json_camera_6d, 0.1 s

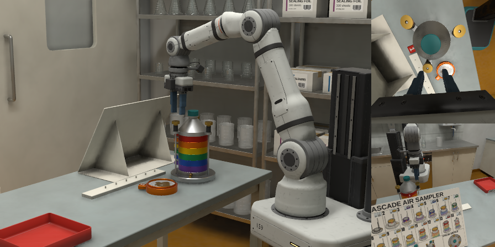R -27 -47 2002, -2 98 20, 59 17 -79, 40. Base. Camera 621, 0 -98 -20
{"arm": {"position": [-0.027, -0.047, 2.002], "rotation": [0.809, -0.105, 0.579, 0.588, 0.171, -0.791], "gripper": 0.040}, "base": [0.000, 0.000, 0.000]}

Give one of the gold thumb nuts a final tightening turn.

{"arm": {"position": [-0.018, -0.044, 1.991], "rotation": [0.422, -0.178, 0.889, 0.906, 0.099, -0.411], "gripper": 0.040}, "base": [0.000, 0.000, 0.000]}
